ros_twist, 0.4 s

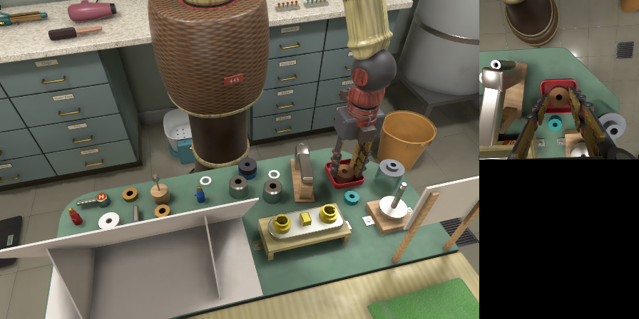R 597 139 34, 0 -1 -100, 19 98 0, 44. Base. Camera 1041 -315 682, -65 25 -72, 39 92 -3

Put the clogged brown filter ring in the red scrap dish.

twist: {linear: {x: 0.001, y: 0.000, z: -0.001}, angular: {x: 0.01, y: 0.00, z: 0.00}}
gripper: {position: 0.059}
cmd_vel: {linear: {x: 0.000, y: 0.000}, angular: {z: 0.000}}
